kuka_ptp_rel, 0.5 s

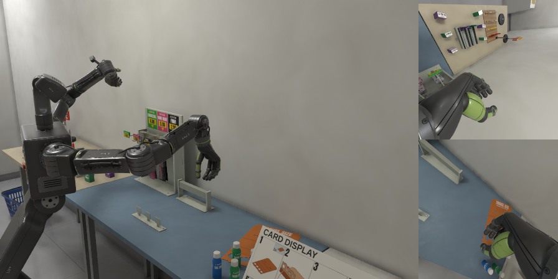R joints 96 44 -78 69 83 -93 10, 565 -313 305, -38 -14 -92, 90 20 -40, 21, tips 15 29 124, 21 65 125, 4 65 125, -12 64 122, -27 67 109. L joints 135 61 -95 96 40 -115 -151, 459 532 647, 71 69 15, 30 -48 83, 28, tips 15 -25 124, 21 -68 125, 4 -68 125, -13 -69 121, -27 -70 110. Torso joints 442. Base. Camera -91 -1693 863, 43 86 -26, 89 -45 -1

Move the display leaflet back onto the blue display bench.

R: PTP_REL {A1 -0.02, A2 -0.08, A3 -0.01, A4 -0.09, A5 -0.03, A6 0.03, A7 -0.01}
R: GRIP(20.4)
L: GRIP(28.1)
SET_base({forward 34.1, left -150.9, turn_left -0.11})
